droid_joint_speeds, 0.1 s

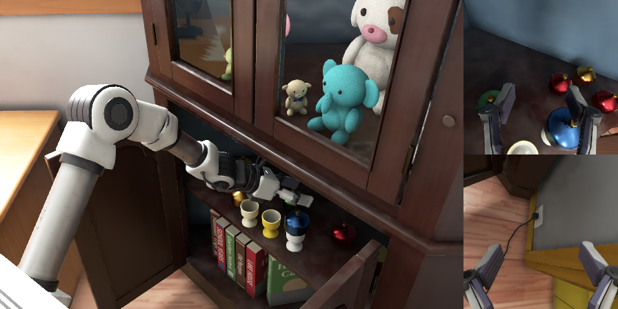R joints 147 49 135 -9 17 79, 488 -298 17, 58 39 -71, 80 -42 43, 96. L joints 139 27 100 117 -25 32, 714 336 133, 82 -33 -46, -29 -94 16, 69. Torso joints 122. Camera 154 -244 867, 42 67 -62, 84 -55 -2

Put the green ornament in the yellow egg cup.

[0.00, 0.00, 0.00, 0.00, 0.00, 0.00, 0.00, -0.35, 0.28, -0.54, -1.28, -0.21, 0.68, 0.29, 0.000]
